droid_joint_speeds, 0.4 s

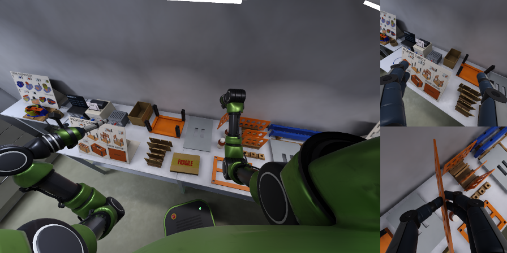R joints 16 19 109 7 -88 127, 602 -420 301, 11 -47 -88, -88 -46 13, 0, tips 0 -7 143, 12 7 146, -12 7 146. L joints 36 15 140 71 -108 86, 525 333 489, 84 0 -54, 0 -100 0, 126, tips 0 75 145, 12 -74 147, -12 -74 147. Torso joints 776. Base. Camera 105 -18 922, 57 -14 -81, -24 -97 0

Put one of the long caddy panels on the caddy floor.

[-0.20, -0.04, 0.08, 0.37, -0.13, -0.44, 1.00, 0.000, 0.000, 0.002, 0.000, 0.000, 0.000, 0.000, 0.000, 0.000, 0.00, 0.00, 0.00, 0.00, 0.00, 0.00, 0.00, 0.000, 0.000, 0.000, 0.000, 0.000, 0.000, 0.000, 0.000, 0.000, 0.000, 0.000, 0.000, 0.000]
